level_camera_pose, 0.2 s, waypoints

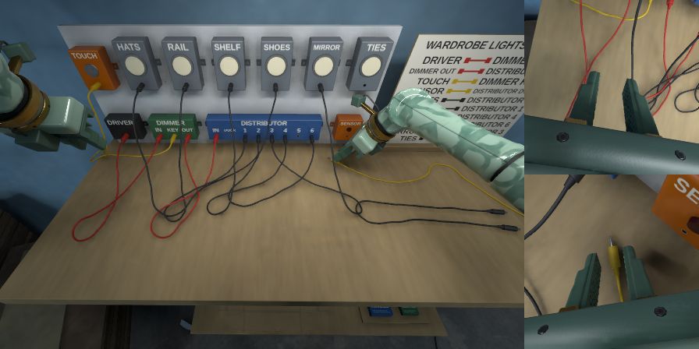R 221 430 511, -40 86 32, 61 -1 79, 26. L -319 267 349, -1 85 52, 100 1 0, 27. Base. Head 0 45. Camera 470, 0 71 71, 100 0 0
R555608378460586532561499579026 L420567337499585552600501500027 B500500500 E500500

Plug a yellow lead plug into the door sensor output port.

R556608378460586532561499579026
